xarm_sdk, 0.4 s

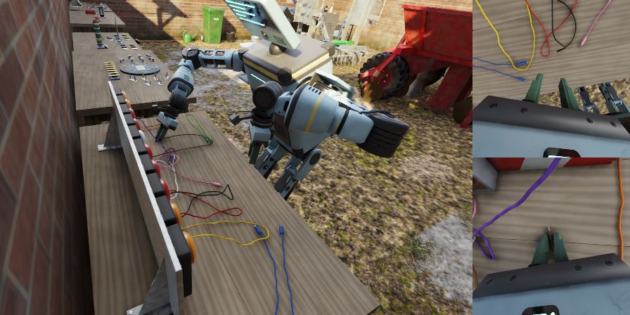R 559 -240 16, 54 14 -83, 25 -97 0, 12. L 385 323 228, 8 -4 -100, -42 -91 0, 32. Base. Camera 786 871 686, -43 -70 -57, -88 47 9
right.set_servo_cartesian([559.3, -240.0, 15.5, 180.0, -34.2, 14.5])
right.set_gripper_position(93)
left.set_servo_cartesian([385.0, 322.6, 228.0, -180.0, -4.9, -25.1])
left.set_gripper_position(251)
base.move(0.0, 0.0, 0.0)

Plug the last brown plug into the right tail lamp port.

right.set_servo_cartesian([556.4, -240.9, 29.1, 179.5, -33.8, 14.5])
right.set_gripper_position(0)
left.set_servo_cartesian([385.8, 321.9, 228.2, -180.0, -4.9, -25.1])
base.move(-0.1, -0.1, 0.0)
